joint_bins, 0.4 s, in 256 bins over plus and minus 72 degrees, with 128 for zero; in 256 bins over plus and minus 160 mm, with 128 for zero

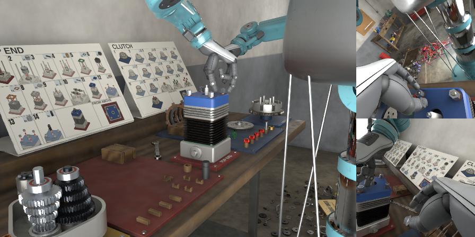R joints 50 4 -28 35 79 -71 -53, 515 -29 210, -32 39 -86, 52 84 19, 21, tips 15 29 125, 21 65 125, 4 65 125. L joints 56 25 -75 78 96 -72 -78, 393 66 201, 0 1 -100, 51 86 1, 12, tips 16 -28 124, 15 -67 126, 6 -43 69. Torso joints 513. Base. Camera -312 704 340, 80 -55 -23, -57 -82 -1

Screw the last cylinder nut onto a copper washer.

128 128 128 129 128 128 128 55 128 128 128 128 128 128 128 128 128 108 145 138 166 72 159 229 32 128 128 128 128 128 128 128 128 129 127 128 128 128
